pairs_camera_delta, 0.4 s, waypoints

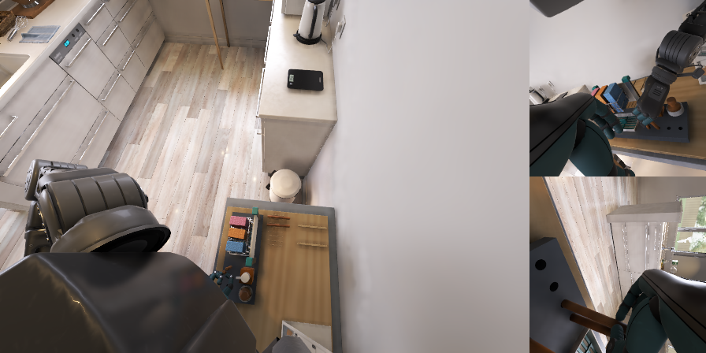R -154 366 683, 23 -46 85, -97 -12 20, 1, tips 18 34 107, 19 56 108, 7 44 67, -10 42 60. L -343 370 542, 20 33 92, -82 57 -3, 52, tips 15 -13 125, 23 -81 126, 7 -80 125, -10 -40 66. Base. Camera 887, 0 -39 -92

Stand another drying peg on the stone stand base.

R: position x=+3 y=+8 z=-3 rotation rx=+5.0 ry=-1.6 rz=+0.7 grip=-1 thumb thumb_x=+1 thumb_y=+4 thumb_z=-2 index index_x=+0 index_y=-3 index_z=-2 middle middle_x=+0 middle_y=+0 middle_z=+0 ring ring_x=+0 ring_y=+0 ring_z=+0 | L: position x=+0 y=+0 z=+0 grip=+1 middle middle_x=+0 middle_y=+1 middle_z=+0 ring ring_x=+0 ring_y=+0 ring_z=+0 | base forward=+0 left=+0 turn_left=+0.0
